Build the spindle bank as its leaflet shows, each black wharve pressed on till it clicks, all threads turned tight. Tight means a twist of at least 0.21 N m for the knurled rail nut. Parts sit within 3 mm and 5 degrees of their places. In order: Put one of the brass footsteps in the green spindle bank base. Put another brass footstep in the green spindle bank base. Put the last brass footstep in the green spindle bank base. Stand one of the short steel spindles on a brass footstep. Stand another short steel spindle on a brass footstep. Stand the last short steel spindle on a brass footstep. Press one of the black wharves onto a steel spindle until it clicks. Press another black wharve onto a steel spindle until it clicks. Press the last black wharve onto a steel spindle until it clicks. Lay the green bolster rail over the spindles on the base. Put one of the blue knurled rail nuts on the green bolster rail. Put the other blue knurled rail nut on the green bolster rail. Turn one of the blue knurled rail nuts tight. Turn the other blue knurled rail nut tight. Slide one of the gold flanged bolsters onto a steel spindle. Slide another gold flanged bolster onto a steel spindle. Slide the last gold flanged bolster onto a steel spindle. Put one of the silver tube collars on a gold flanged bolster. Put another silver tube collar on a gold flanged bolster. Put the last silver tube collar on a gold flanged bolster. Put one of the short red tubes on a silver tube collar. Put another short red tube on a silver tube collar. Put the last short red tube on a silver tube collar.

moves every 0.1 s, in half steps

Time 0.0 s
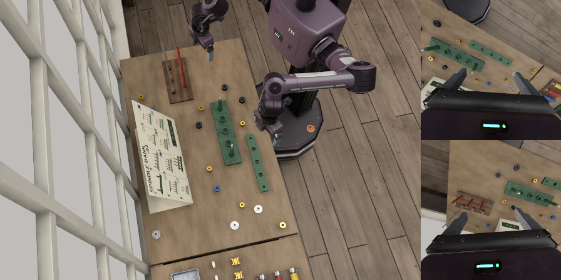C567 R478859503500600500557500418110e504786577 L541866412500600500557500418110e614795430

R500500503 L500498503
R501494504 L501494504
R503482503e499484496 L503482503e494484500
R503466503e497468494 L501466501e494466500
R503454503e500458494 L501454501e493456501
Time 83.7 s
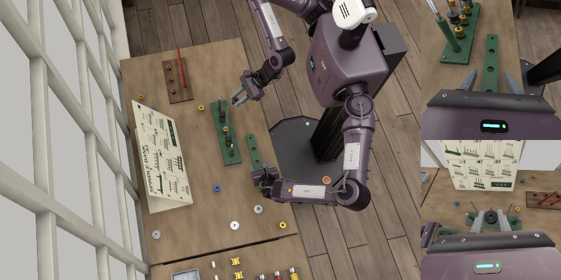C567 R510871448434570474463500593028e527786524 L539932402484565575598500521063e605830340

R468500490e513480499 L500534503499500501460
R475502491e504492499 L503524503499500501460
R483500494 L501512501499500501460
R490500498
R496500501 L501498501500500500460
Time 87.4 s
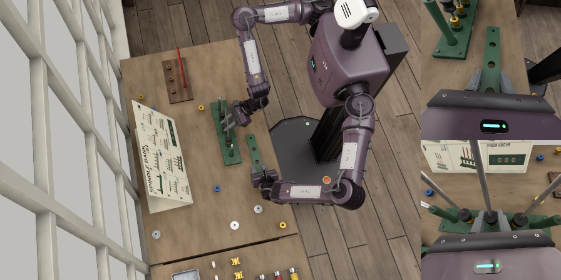C567 R500922444431568473463500593028e519821513 L539938402484565574598500520040e601833341

R506518503
R506502503
R506492503
R506486503
R506486503
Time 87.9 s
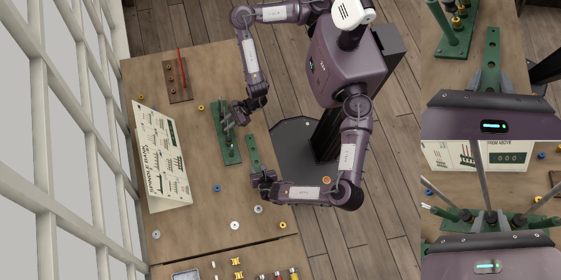C567 R500921444434570473462500593028e519819514 L538938402485565574598500520040e601833340

R506490503
hold
R503496503
hold
hold
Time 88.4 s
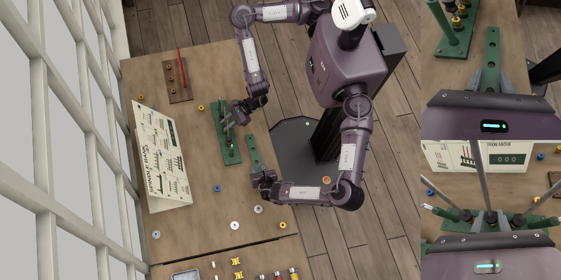C567 R501920444434570473462500593028e519819515 L539938402484565574598500521040e601833340

hold
R503504503
R503510503501500499500
R503508503
R503504503500500497520
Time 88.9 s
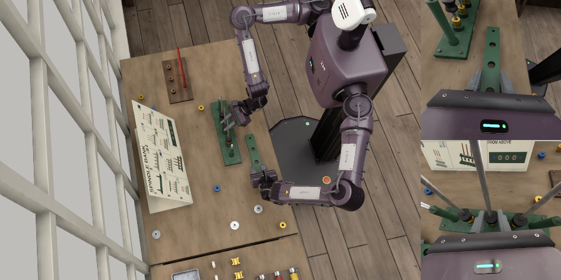C567 R501922444434571474462499593028e519820514 L539938402484565574598500521040e602833340

hold
R504502504500500500500
hold
R501498501
hold
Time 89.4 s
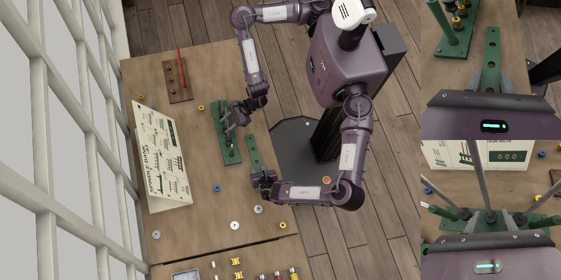C567 R501922444435571474462500593048e519820514 L539938402484565574598500521040e602833341

R506498503
R528494512
R549486527 L503494503
R552476556500504500500e500498525 L501470507
R539468580500506500504 L500440514
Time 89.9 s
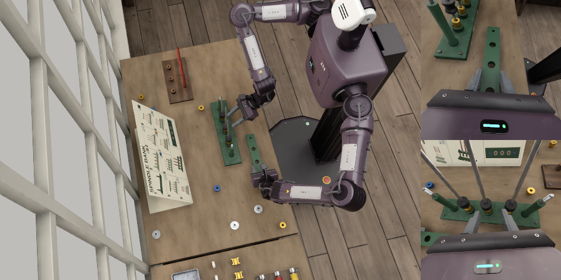C567 R510918452434571475464500593048e519820518 L539935402484566573598500521040e603832340

R512456592499508501500 L493410532
R485446596499510501500 L490396547e521468493
R464442589500512500500 L488392554
R447444577501512499500e527468616 L488396556
R424460557501512499500e535504622 L489400555
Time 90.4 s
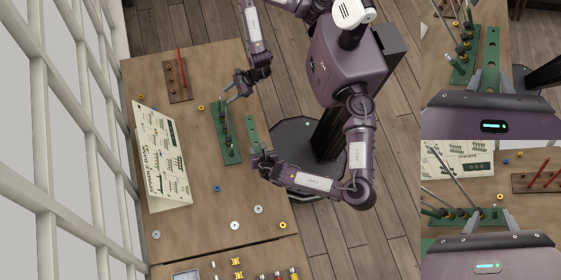C567 R501904475432571481473500596052e522809543 L536909415484566573598500521040e609825339

R405478543500510500500e534520598 L489398555
R395498527500506500500e522520557 L489398555
R394512517500504500500e507516521 L489398555
R394520506 L488398554
R395524501499502501500e492528489 L489402549
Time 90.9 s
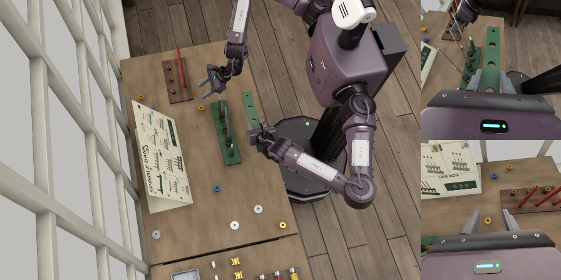C567 R475906480432572485478500598052e527814557 L533885428484566573598500521040e608819339

R397526497e486532477 L492418541
R398530496 L497438531
R397530492 L500460520
R400532489500502500500 L500474511
R400534486
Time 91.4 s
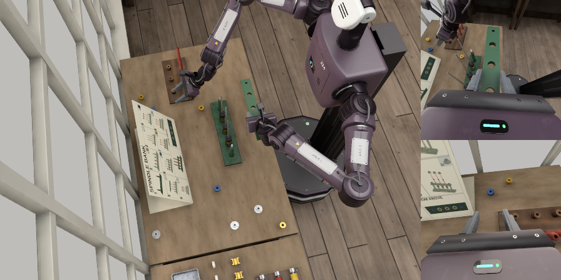C567 R445914480432571486479500598052e522822547 L531871436484566573598500521040e604816339

R404534485
R422526486
R445518489
R468510493 L503494503504500501500
R484506496
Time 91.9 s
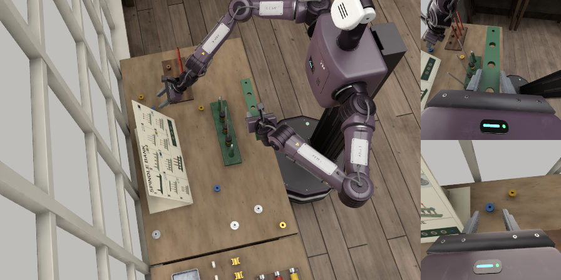C567 R425921477432572486480500598052e519830533 L531871436484565574598500521040e604816339

hold
R501498501500500503500 L503494500
R503498500
L501494501503500503500
hold
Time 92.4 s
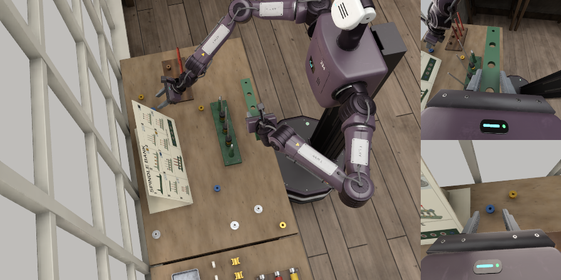C567 R424921476431571486479500598052e519831532 L531871436484565574598501521040e605816339

L504494501
B501500500
B507500500
B516500501
B523501501
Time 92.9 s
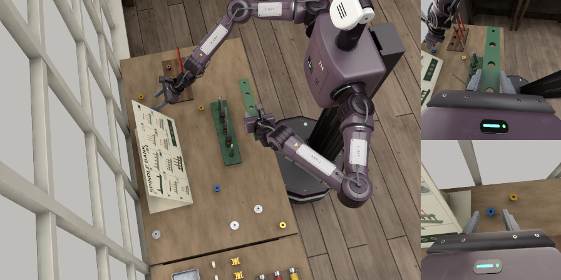C567 R421921475431571485479500598052e516831531 L528870435483565574598501521040e602816339

B523501501
B516501500
hold
hold
hold
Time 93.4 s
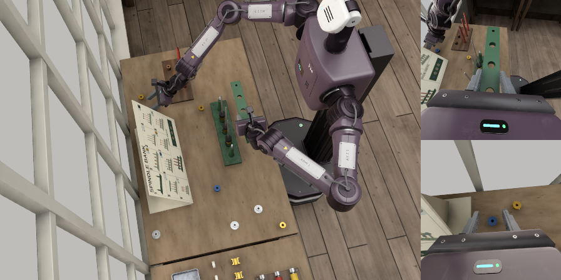C567 R415921473431571486479500598052e509831530 L522870433483565574598501521040e596817337

hold
hold
hold
hold
hold
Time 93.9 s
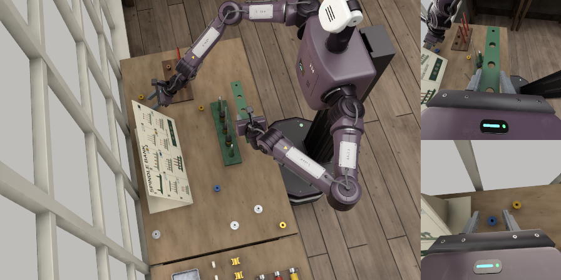C567 R414922473431571486479500598052e510831529 L521871433484565574598501521040e595816337

hold
hold
R500526500 L477492508489500497500
R497554500 L450490518475500494500
R497566500 L430488526482500496500
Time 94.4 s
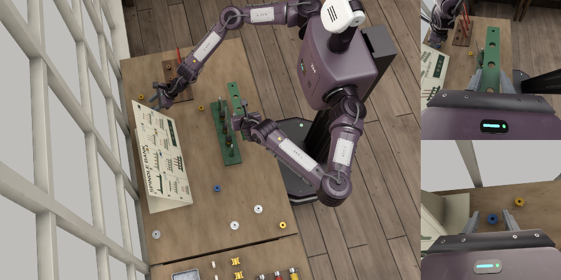C567 R414929473431571486479499598052e510835526 L515870435486575565598500521040e586812340

R499556504499498501460 L430488526
R503538503499498501460 L449488519
R506516500499500501460 L467486512
R508502500500500500460 L482488507
R506498500500500500466 L491492503
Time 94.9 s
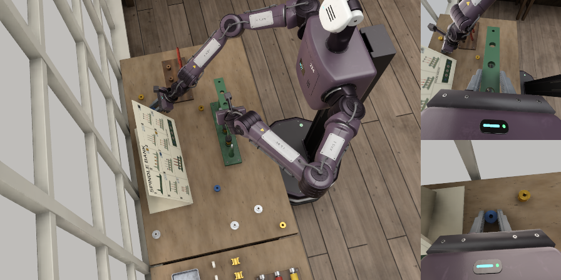C567 R414937473431571485478500598029e511842522 L503869439486575565598500521040e572809346

L497502503
L500508500
L503510500
L503506500
L506502500
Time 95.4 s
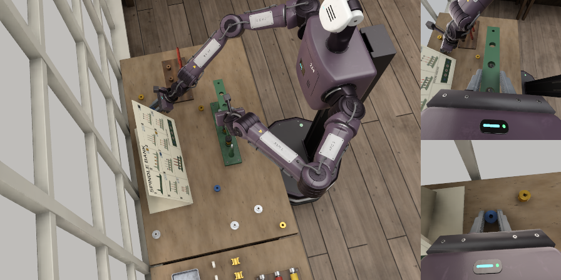C567 R414937473431571485479500598028e511843522 L502872439486575565598500521040e572811346

L507496502
L508494503
L506496503
L503502503
L501508501
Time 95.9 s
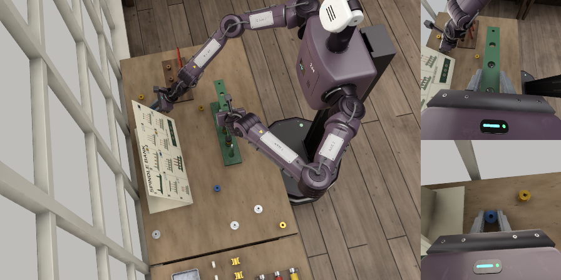C567 R414937473431571485479500598028e512843522 L503874440486575565598500521040e572811346

L500504503
L499498504
L500494506
L501496504
L503502503
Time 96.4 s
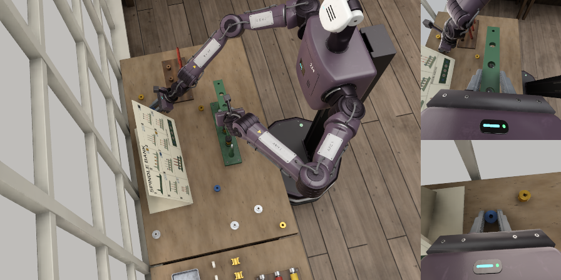C567 R414937473431571485479500598028e511843522 L502875441486575565598500521040e571812346

L503508500
L503512500
L503512500e494502506
L506518500508500503500
L508526500516500504500
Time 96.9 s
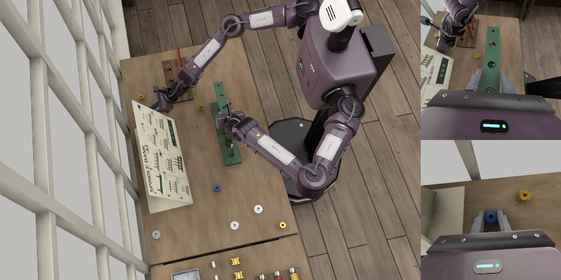C567 R414937473431571484478500598028e512842522 L503881441485572567598501521040e571813346

L510540499520500503500
L509550497521500505500
L509560497
L507564499
L507556502
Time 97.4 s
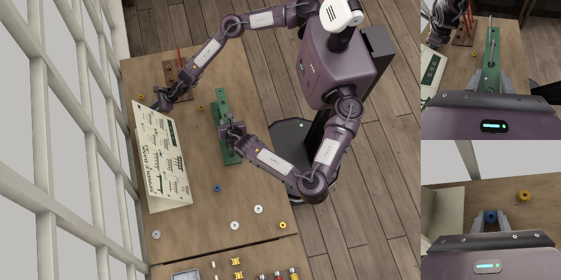C567 R414937473431571485479500598028e512842522 L504896440484565574598500521040e573824344

L504542501
L503524500
L504514499
L504506501
L504502501
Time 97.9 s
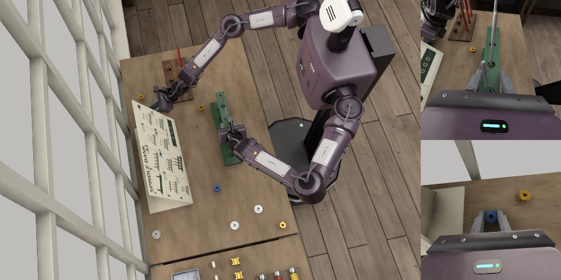C567 R414937473431571485479500598028e512842522 L505905440484565574598500521040e571827345

L501500501
L501500501
L501500501
L503502500
hold
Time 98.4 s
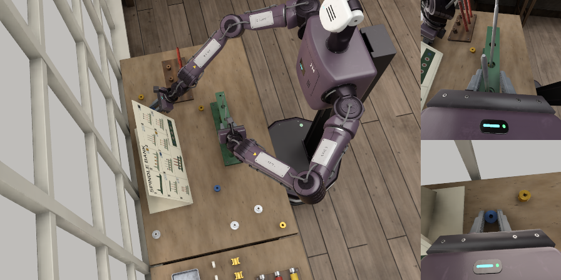C567 R414937473431571485479500598028e512843522 L504906440484564575598501521040e571828345

L504500499
hold
hold
hold
L503498500
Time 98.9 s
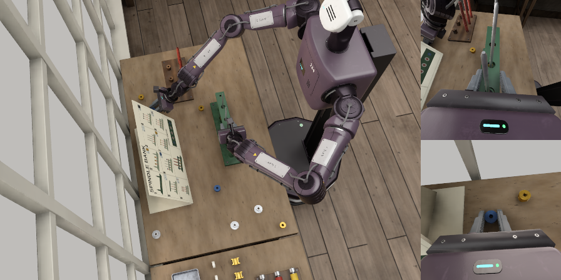C567 R414937473431571485479500598028e512843522 L504906440484563576598501521040e571828345

hold
hold
hold
R504496501
hold
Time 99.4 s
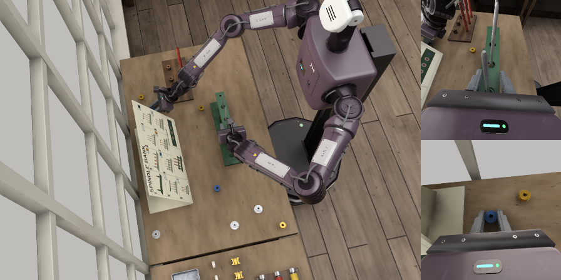C567 R414937473431571485479500598028e512842522 L504906440484563576598500521040e571829345

hold
L504490501
L504484501
L504484501
L501490501
L500496500
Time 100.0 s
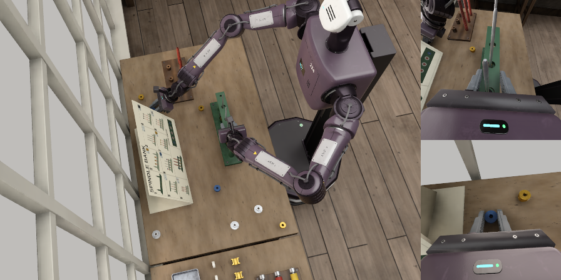C567 R414937473431571485479500598028e511842522 L505905440484565574598500521040e571827345

L500500500
hold
L501498499
hold
L504496499
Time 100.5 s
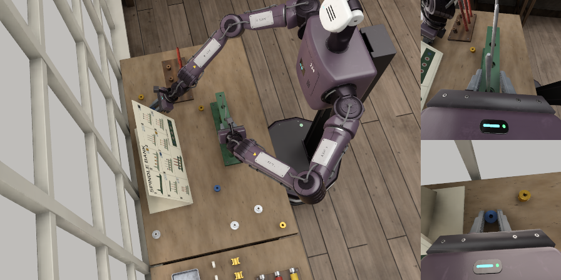C567 R414937473431571485479500598028e511842522 L504906440484564575598500521040e571828345

L506496500
L506496503e494494503
hold
L504496504
L501496504
